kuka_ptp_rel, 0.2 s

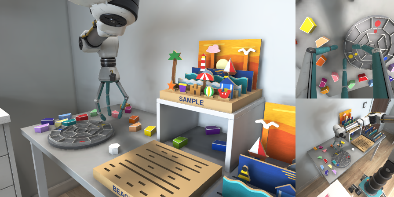R joints 73 0 -99 75 76 -77 -50, 559 144 69, 0 0 -100, -61 79 1, 56, tips 0 -34 200, 30 17 200, -30 17 199. Torso joints 496. Base. Camera 110 -581 346, 65 72 -24, 74 -67 -2

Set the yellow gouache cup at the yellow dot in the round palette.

PTP_REL {A1 -0.44, A2 3.18, A3 1.93, A4 -1.69, A5 -0.42, A6 -0.31, A7 15.90}
GRIP(55.1)
